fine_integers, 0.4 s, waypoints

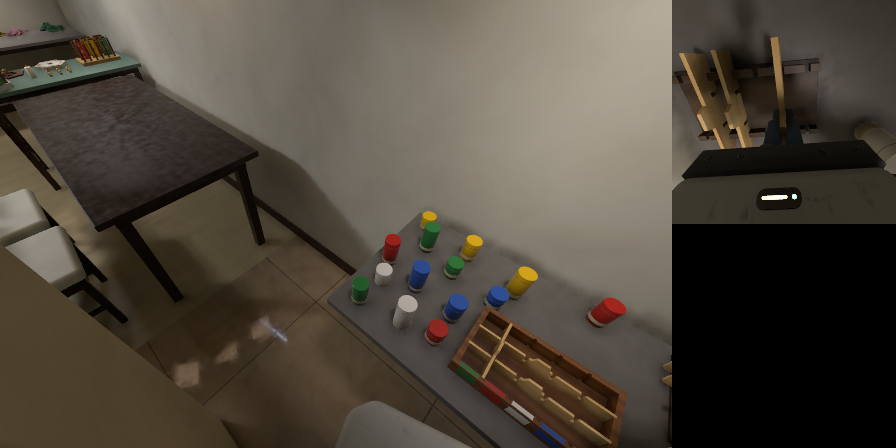R 437 -503 70, 0 -1 -100, -96 27 -1, 5. Base. Camera -3 185 773, 64 30 -71, 42 -91 0
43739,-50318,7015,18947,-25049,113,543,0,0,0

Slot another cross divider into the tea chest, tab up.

43501,-47988,9798,20109,-24294,128,44,2,0,-1
